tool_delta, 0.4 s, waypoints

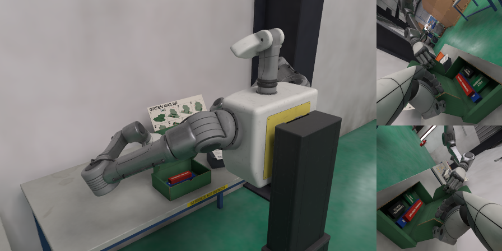R 6 729 1510, -33 92 21, -79 -14 -59, 23, tips 16 34 132, 25 72 134, 6 76 134, -11 75 131. L -169 728 1382, -10 92 37, -81 14 -57, 21, tips 16 -35 132, 24 -69 134, 6 -74 134, -11 -73 131. Base. Camera 1726, -1 39 92, 100 3 0

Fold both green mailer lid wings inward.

R503498503500498500493t500507498i500497500m500497500r500498500 L503503502500499501492t500492498i500504499m500503500r500502500 B500500500
